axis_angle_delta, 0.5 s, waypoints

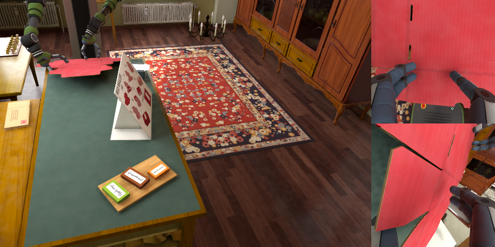R 632 -129 45, -3 84 -55, -60 43 68, 66, tips 0 -42 145, 12 41 147, -12 41 147. L 416 44 5, 56 7 -82, 0 -100 -9, 66, tips 0 42 145, 12 -41 147, -12 -41 146. Base. Camera 2434 101 942, -75 25 -61, 27 96 6

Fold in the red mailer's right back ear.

right position: -0.3 0.9 0.0; rotation: 0.21 -0.01 0.98 0.9; gripper: 6.6; thumb: 0.0 -0.1 0.0; index: 0.0 0.1 0.0; middle: 0.0 0.1 0.0
left position: 2.9 0.4 4.3; rotation: 0.98 0.15 0.15 0.1; thumb: 0.0 0.0 0.1; index: 0.0 0.1 0.1; middle: 0.0 0.0 0.0
base: 0.0 0.0 0.0
